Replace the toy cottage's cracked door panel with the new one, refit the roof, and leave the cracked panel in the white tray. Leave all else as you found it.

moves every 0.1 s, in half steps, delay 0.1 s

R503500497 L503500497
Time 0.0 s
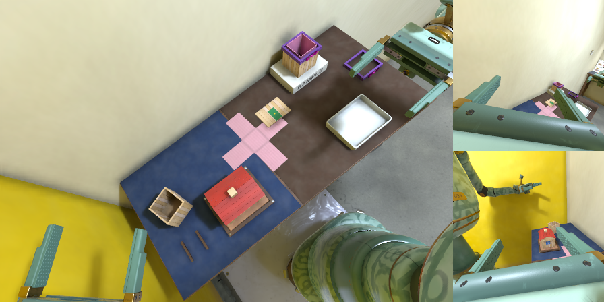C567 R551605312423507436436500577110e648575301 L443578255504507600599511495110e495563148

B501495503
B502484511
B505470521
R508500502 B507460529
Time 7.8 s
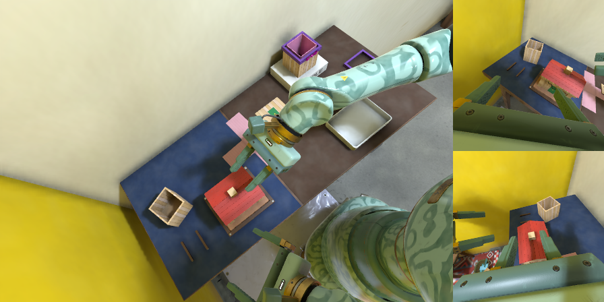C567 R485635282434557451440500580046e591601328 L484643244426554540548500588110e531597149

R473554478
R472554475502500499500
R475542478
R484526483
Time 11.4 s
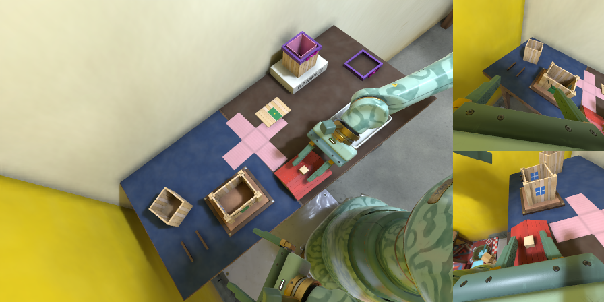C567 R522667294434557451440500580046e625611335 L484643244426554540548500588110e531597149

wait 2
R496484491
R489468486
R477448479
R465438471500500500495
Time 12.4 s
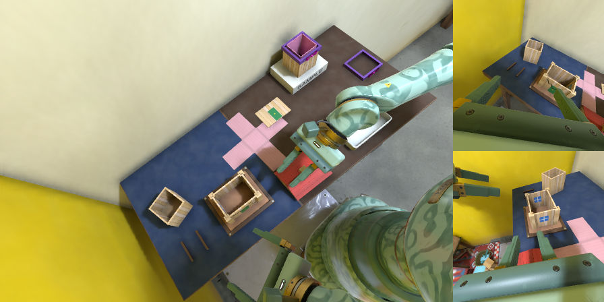C567 R506651284435558451440500580035e610609332 L484643244426554540548500588110e531597149

R412490445
R419500449502502501500
R434522456
R451540463
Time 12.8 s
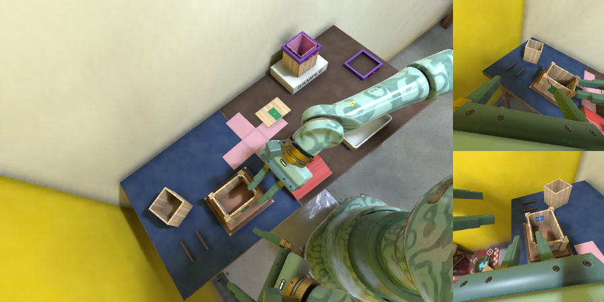C567 R490650275434558451440500580030e597607324 L484643244426554540548500588110e531597149

R469548472
R479546479
R487534486
R495520490
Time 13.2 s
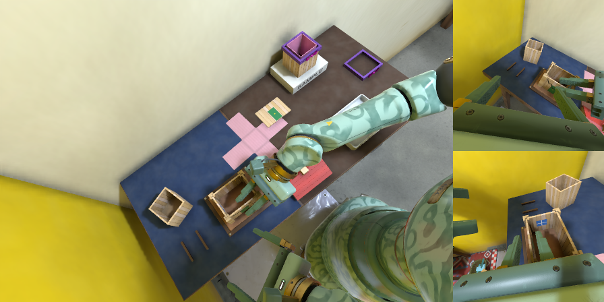C567 R483660270434558451440500580030e587606312 L484643244426554540548500588110e531597149

R500510494
hold
hold
R503500497501500498470
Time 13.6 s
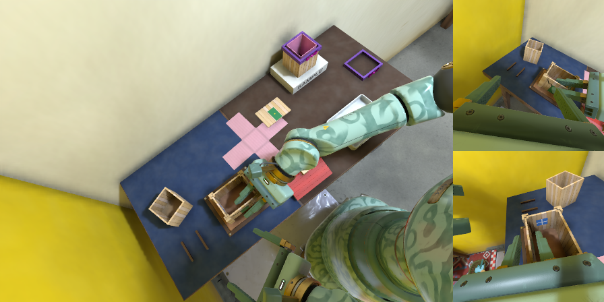C567 R482661270434558452441499581030e586606310 L484643244426554540548500588110e531597149

hold
R503498497
hold
hold
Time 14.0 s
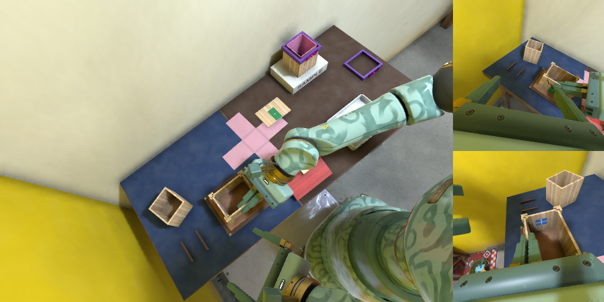C567 R482661270434558452441500580003e586606311 L484643244426554540548500588110e531597149

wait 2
R503496497
R501480496
R501462498
R501442498
R502430499
